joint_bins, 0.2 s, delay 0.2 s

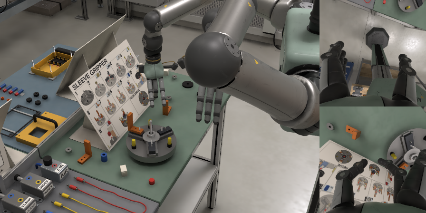R joints 97 38 -115 83 -70 9 22, 586 -278 158, -1 1 -100, -40 92 2, 24, tips 0 -22 145, 23 103 129, 0 20 147, -23 102 129. L joints 134 38 -87 140 -81 45 -73, 311 129 439, 0 0 -100, 0 -100 0, 126, tips 0 76 145, 23 -74 147, 0 -74 147, -23 -74 147. Torso joints 870. Base. Camera 212 1094 1119, 20 -78 -59, -97 -24 -1

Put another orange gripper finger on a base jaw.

120 137 129 128 132 121 148 50 128 128 128 128 128 128 128 128 128 128 128 128 128 128 128 128 128 128 127 255 128 128 128 128 128 128 128 128 128 128 128 128 128 128 128 128
